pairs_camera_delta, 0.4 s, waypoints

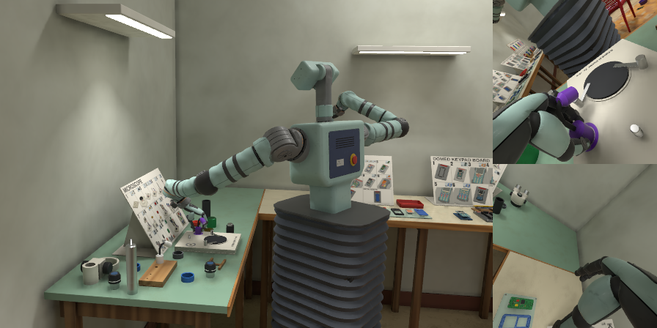R 412 -160 2137, -2 98 18, -78 -13 61, 81, tips 13 -10 103, 18 89 104, 3 90 105. L -209 279 1779, 2 99 12, -98 4 -17, 18, tips 12 -26 104, 20 -56 105, 5 -56 105. Base. Camera 631, 2 -98 -17

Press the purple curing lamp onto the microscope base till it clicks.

R: position x=-1 y=+0 z=+0 thumb thumb_x=+0 thumb_y=+0 thumb_z=+0 index index_x=+0 index_y=+0 index_z=+0 middle middle_x=+0 middle_y=+0 middle_z=+0 | L: position x=+0 y=+0 z=+0 grip=-12 thumb thumb_x=+0 thumb_y=+1 thumb_z=+0 index index_x=+0 index_y=-1 index_z=+0 middle middle_x=+0 middle_y=-1 middle_z=+0 | base forward=+0 left=+0 turn_left=+0.0
